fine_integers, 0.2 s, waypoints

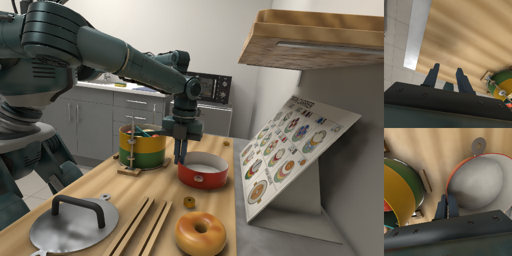R 540 -40 874, 0 0 -100, 100 -1 0, 4. L 435 302 963, 0 1 -100, 17 -99 0, 41. Base. Camera 650 -600 1127, -14 96 -26, 98 18 11
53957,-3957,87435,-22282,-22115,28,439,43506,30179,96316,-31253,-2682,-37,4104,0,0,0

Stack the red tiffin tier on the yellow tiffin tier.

53061,-3788,91235,-22318,-22125,-46,0,43476,30184,96340,-31253,-2682,-44,4104,21,-2,-2
